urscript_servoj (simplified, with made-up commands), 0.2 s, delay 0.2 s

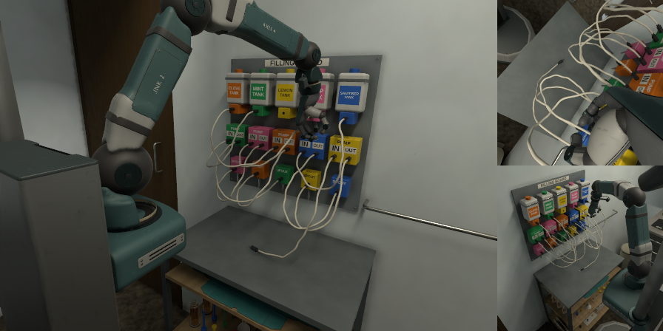R joints 23 19 86 59 -103, 555 -246 447, 9 -67 -73, 28 73 -63, 7, tips 18 31 106, 18 62 108, 7 44 74. Torso joints 803. Base. Camera -251 -489 591, 82 50 -28, 53 -85 3
servoj([0.3950, 0.3322, 1.5097, 1.0349, -1.8033])
rq_move(237)
set_thumb([0.018, 0.031, 0.106])
set_index([0.018, 0.062, 0.108])
set_middle([0.007, 0.044, 0.074])
set_torso([0.803])
set_base([0.000, 0.000, 0.0000])

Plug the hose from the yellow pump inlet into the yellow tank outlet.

servoj([0.4062, 0.1774, 1.6890, 0.9994, -1.5011])
set_thumb([0.018, 0.030, 0.107])
set_index([0.018, 0.063, 0.107])
set_middle([0.006, 0.043, 0.073])
set_base([0.000, 0.000, -0.0001])
